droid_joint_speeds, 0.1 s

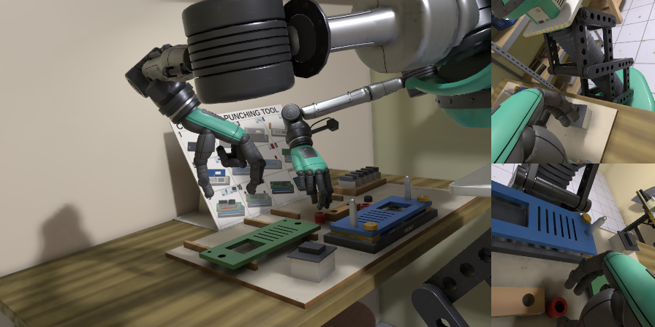R joints 77 18 -91 59 114 -89 -112, 460 -51 867, 0 0 -100, -86 51 0, 35, tips 14 22 124, 24 72 125, 6 72 125, -10 40 66, -22 39 59. L joints 68 79 -67 103 121 -100 -104, 341 330 1002, -1 0 -100, 64 77 -1, 53, tips 15 -13 124, 24 -81 125, 6 -81 125, -10 -40 66, -21 -39 60. Torso joints 306. Base. Camera -220 815 1178, 72 -67 -18, -69 -72 -9

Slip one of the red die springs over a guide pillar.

[-0.07, -0.04, -0.01, -0.08, -0.04, 0.04, -0.06, 0.63, 0.000, 0.000, 0.000, 0.000, 0.000, 0.000, 0.000, 0.000, 0.000, 0.000, 0.000, 0.000, 0.000, 0.000, 0.000, 0.00, 0.00, 0.00, 0.00, 0.00, 0.00, 0.00, 0.45, 0.000, 0.000, 0.000, 0.000, 0.000, 0.000, 0.000, 0.000, 0.000, 0.000, 0.000, 0.000, 0.000, 0.000, 0.000, 0.000, 0.000, 0.000, 0.00]
